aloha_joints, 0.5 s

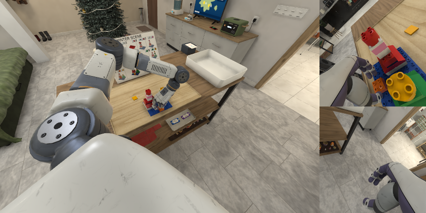R joints 114 95 -108 116 82 -60 14, 468 -431 989, 0 0 -100, 99 17 0, 38, tips 15 20 125, 24 73 126, 6 74 125, -10 40 66, -21 39 60. L joints 92 49 -112 98 105 -103 -153, 430 307 854, 1 0 -100, 93 -36 1, 39, tips 15 -19 124, 24 -73 125, 7 -74 125, -10 -41 61, -22 -39 55. Torso joints 658. Base. Head 40 52. Camera 108 48 1363, 48 40 -78, 64 -77 0
[1.612, 0.848, -1.956, 1.704, 1.840, -1.790, -2.673, 0.40, 0.015, -0.019, 0.124, 0.024, -0.073, 0.125, 0.007, -0.074, 0.125, -0.010, -0.041, 0.061, -0.022, -0.039, 0.055, 1.984, 1.651, -1.879, 2.033, 1.435, -1.049, 0.249, 0.40, 0.015, 0.020, 0.125, 0.024, 0.073, 0.126, 0.006, 0.074, 0.125, -0.010, 0.040, 0.066, -0.021, 0.039, 0.060, 0.658, 0.000, 0.000, 0.000, 0.690, 0.901]

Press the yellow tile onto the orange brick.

[1.843, 0.879, -1.957, 1.750, 2.009, -1.947, -2.637, 0.40, 0.015, -0.019, 0.124, 0.024, -0.073, 0.125, 0.007, -0.073, 0.125, -0.010, -0.041, 0.065, -0.021, -0.039, 0.059, 1.983, 1.650, -1.880, 2.033, 1.434, -1.047, 0.250, 0.40, 0.015, 0.020, 0.125, 0.024, 0.073, 0.126, 0.006, 0.073, 0.125, -0.010, 0.040, 0.066, -0.021, 0.039, 0.060, 0.659, 0.000, 0.000, 0.000, 0.690, 0.901]
